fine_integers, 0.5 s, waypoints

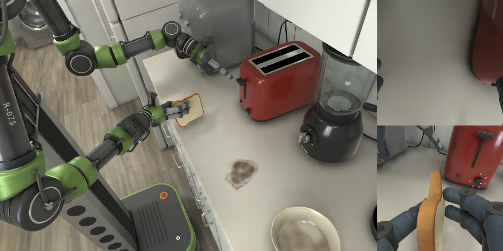R 378 -12 998, 96 14 -22, 20 -95 26, 7, tips 0 -13 145, 12 11 146, -12 11 146. L 565 100 989, 51 -21 -84, 18 -92 34, 126, tips 0 75 145, 12 -74 147, -12 -74 147. Camera 251 -708 1623, 12 68 -72, 92 -34 -17
37761,-1224,99774,23483,4939,19067,708,0,-1307,14494,1152,1114,14588,-1151,1107,14608,56531,9978,98873,27320,3760,7087,12610,0,7520,14542,1151,-7410,14652,-1152,-7410,14652

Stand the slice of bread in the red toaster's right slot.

40629,-3828,102787,25239,213,18824,608,0,-1263,14421,1152,1090,14644,-1151,1115,14640,56509,9959,98886,27316,3761,7096,12610,0,7520,14542,1152,-7410,14652,-1151,-7410,14652
